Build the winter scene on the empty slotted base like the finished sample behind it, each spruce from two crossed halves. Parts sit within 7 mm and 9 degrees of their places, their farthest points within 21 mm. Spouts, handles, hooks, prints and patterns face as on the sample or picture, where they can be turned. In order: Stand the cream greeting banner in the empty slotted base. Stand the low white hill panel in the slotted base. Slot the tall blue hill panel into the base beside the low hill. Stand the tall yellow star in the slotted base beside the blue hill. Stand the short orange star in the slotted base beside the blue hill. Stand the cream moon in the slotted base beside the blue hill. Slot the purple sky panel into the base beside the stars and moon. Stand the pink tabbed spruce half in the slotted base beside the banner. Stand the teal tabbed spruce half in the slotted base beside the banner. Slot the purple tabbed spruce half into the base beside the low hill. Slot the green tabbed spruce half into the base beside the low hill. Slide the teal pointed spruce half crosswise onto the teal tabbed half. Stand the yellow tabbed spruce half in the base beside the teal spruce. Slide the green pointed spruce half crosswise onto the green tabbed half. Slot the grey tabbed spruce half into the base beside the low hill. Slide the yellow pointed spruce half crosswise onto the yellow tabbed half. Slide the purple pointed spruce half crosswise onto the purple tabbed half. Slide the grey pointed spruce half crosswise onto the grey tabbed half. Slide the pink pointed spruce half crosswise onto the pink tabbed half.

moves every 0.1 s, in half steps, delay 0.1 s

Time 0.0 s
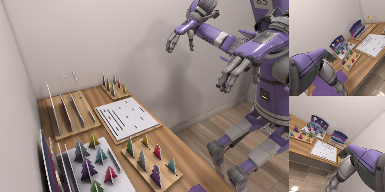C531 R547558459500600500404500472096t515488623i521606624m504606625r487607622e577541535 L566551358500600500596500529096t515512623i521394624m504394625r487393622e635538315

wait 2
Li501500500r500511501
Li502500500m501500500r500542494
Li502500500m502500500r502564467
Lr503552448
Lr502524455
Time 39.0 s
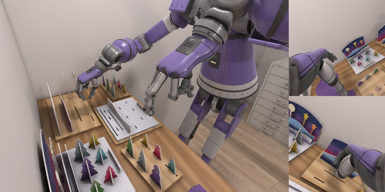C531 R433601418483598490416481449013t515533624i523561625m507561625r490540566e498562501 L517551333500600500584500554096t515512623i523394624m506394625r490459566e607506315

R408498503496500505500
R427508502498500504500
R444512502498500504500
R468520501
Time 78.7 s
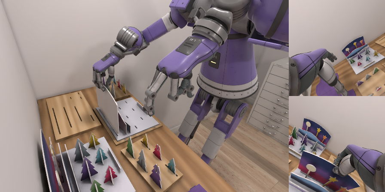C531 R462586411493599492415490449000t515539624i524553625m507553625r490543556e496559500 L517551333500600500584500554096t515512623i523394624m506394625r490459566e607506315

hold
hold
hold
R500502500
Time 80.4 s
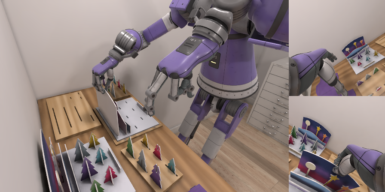C531 R461589411495599491415491449000t516539624i524553626m507553625r490544556e497560501 L517551333500600500584500554096t515512623i523394624m506394625r490459566e607506315

R519498471509498506500t500499500i499502500m500502500
R530500456508498504500t500498500i500502500m500503500
R534500442t500497500i500503500m500503500
R541506435t500496500i500506500m500505500r500498504
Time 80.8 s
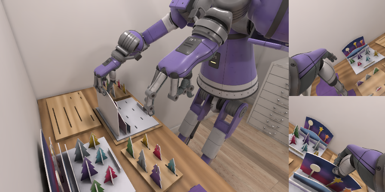C531 R465589405493600495415491447004t515537624i523555626m507556625r490544556e496563491 L517551333500600500584500554096t515512623i523394624m506394625r490459566e607506315

R543510431r500497506
R538516437m500503500r500497507
R532518449r500499505e506512451
R522516466r500500504
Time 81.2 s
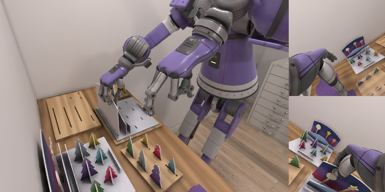C531 R474592391493600496415492447012t515533624i523561626m507560625r490540562e497568478 L517551333500600500584500554096t515512623i523394624m506394625r490459566e607506315

R513514481
R504508492r500500502
hold
hold
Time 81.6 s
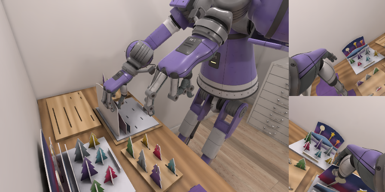C531 R476594387493600495415491447013t516533624i523561626m507560625r490540566e498569476 L517551333500600500584500554096t515512623i523394624m506394625r490459566e607506315

Rt499502500i501497500m499497500
R501502502t499504500i501495500m499495500
Ri500494500
R500502500t500504500i500494499m500495500
Rt500504500i500494499m500495500
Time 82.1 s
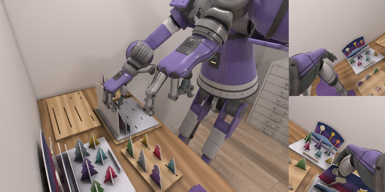C531 R476594388493600495415491447004t515537624i524556626m506556625r490540566e498569476 L517551333500600500584500554096t515512623i523394624m506394625r490459566e607506315

Ri500496500m500495500
Rt501502499i499499499m500500499
Rt501508497i498498498m500498498r500500498
Rt502513495i498495498m500496497r500500497
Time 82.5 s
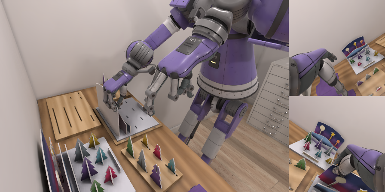C531 R476594388493600495415491447001t515537624i524553625m506553625r490540566e498569476 L517551333500600500584500554096t515512623i523394624m506394625r490459566e607506315

Rt502513495i499494498m500495497
Ri499493498m499494497r500500497
Rr500500497
Rt501512496
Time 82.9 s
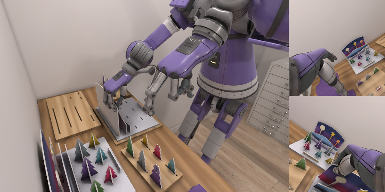C531 R476594388493600495415491447000t515539623i524553625m506553625r490540562e498569476 L517551333500600500584500554096t515512623i523394624m506394625r490459566e607506315

R500500500r500500497
R498500501
R494500509
R492502516r500501498
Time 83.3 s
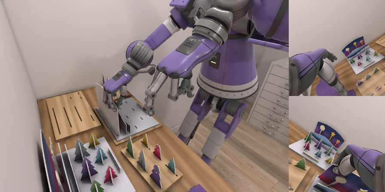C531 R476594388493600495415491447000t515539624i524553625m505553625r490540559e498568477 L517551333500600500584500554096t515512623i523394624m506394625r490459566e607506315

R490504517
R491506514
R493508510i498493497r500501498
R495508506
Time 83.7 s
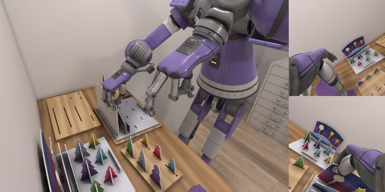C531 R475594390493600495416491447000t516540624i524553625m505553625r490542557e498568479 L517551333500600500584500554096t515512623i523394624m506394625r490459566e607506315

R498510501
R502512499
R502516496t498511496r500501500
R502514496
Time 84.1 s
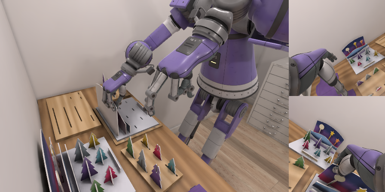C531 R475596389493600495416491447000t516540624i524553625m505553625r490542556e498569478 L517551333500600500584500554096t515512623i523394624m506394625r490459566e607506315

R502512496
R502510496
R502508499
hold
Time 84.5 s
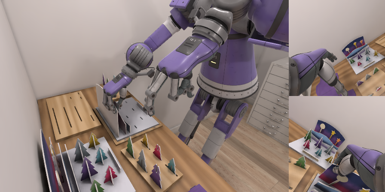C531 R475597388493600495415491447000t515540624i524553625m505553625r490543556e499570477 L517551333500600500584500554096t515512623i523394624m506394625r490459566e607506315

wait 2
Rt499506498i499496499m500497499 Lt500495501i501509501m500506500
R500502500t501500500i500500501m500499500 Lt500489501i501514501m500511500
Rt500499500i500501500m500501500 Lt500489501i500514501m500512500
R500500500t500498500i500502500m500502500 Lt500487500i500512500m500512500
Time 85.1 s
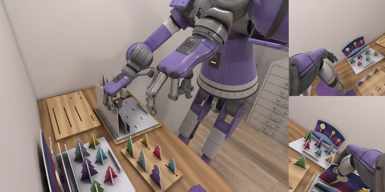C531 R475597388493600495415491447001t516538624i524554626m505554625r490543556e499570477 L517551333500600500584500554082t515503624i524408625m506404625r490459566e607506315

R500492500t500498500i500503500m500503500 Lt500488500i500512500m500512500
R500480500t500498500i500503500m500503500 Lt500488500i500511500m500512500
R497464502501500502500t500497500i500504499m500504500r500499501 Lt500487500i500511500m500512500
R492454506501498502500i500504499m500504500r500498505 Lt500489500i500512500m500512500
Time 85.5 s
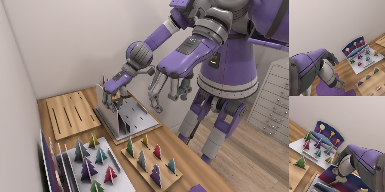C531 R475593389492600496415491447007t515536624i524557626m505557625r490543556e498569477 L517551333500600500584500554053t515488624i524422626m506418625r490459566e607506315

R483452517504498502500t500498500r500499505 Lt500490500i500513500m500512500
R469456533505496504500t500498500m501502500r500499505 Lt500491500i500513500m500512500
R451466548509494506500r500499505 Lt500491500i500506500m500512500
R439476562510494507500r500499505e477462557 Lt500490500i500506500m500505500
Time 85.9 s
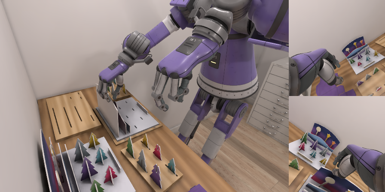C531 R469584395490599499417491445012t515533624i524560625m506560625r490541562e494564481 L517551333500600500584500554026t515476624i524436626m506434626r490459566e607506315

R429488572510494507500 Lt500491500m500505500
R424496576510494507500 Lt500498499i500504499m500502499
R424506579512492509500 Lt500499500i500501500m500502500
R424512579512492509500 Lt500499500i500501500
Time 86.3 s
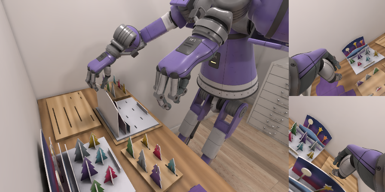C531 R453583411484598506421491440013t515533624i524560625m506561625r490541566e492556495 L517551333500600500584500554016t515470624i524440625m506438625r490459566e607506315

R425520577512492509500 Lt500493499i499503499m500503499r500500499
R426522575512494509500 Lt500498500i500499500m501501500r500501500
R432526570510494507500
R436530565510494507500
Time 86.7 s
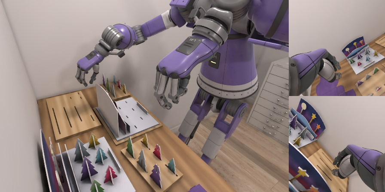C531 R438587427478597513424491435013t515533624i524560625m506561625r490541566e493551506 L517551333500600500584500554012t515467624i524440625m507439625r490460566e607506315

R449532552508494507500
R462530540506496505500e504488519
R476526525
R487520512
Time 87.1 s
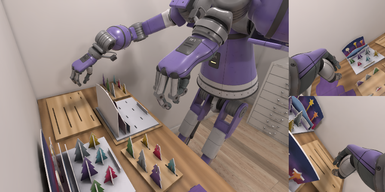C531 R429593436474595517427492432013t515533624i524560625m506561625r490541566e494549511 L517551333500600500584500554013t515467624i524439626m507439625r490460566e607506315

R497512502501498502500
hold
hold
hold
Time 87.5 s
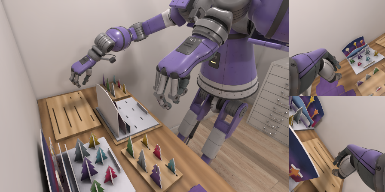C531 R428595436473595517427492432013t515533624i524560625m506561625r490541566e494549511 L517551333500600500584500554013t515467624i524439626m507439625r490460566e607506315

B496499496
B483497483
B467495466
B455493454
B452492451
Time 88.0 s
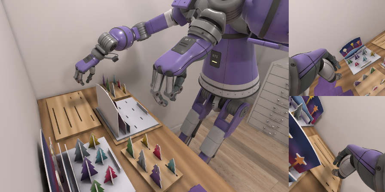C531 R435595452475595519423492437013t515533624i524560625m506561625r490541566e509549526 L516551343500600501588499548013t515467624i524439626m507439625r490460566e606506322

B458493458
B472495472
hold
R494504495
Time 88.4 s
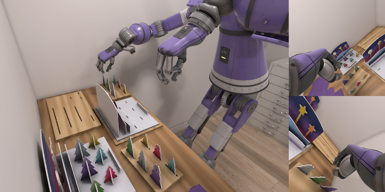C531 R450594480476595521417491445013t515533624i524560625m506561625r490541566e528549541 L520550363500600500592500539013t515467624i524439626m507439625r490460566e605506330

hold
hold
hold
hold
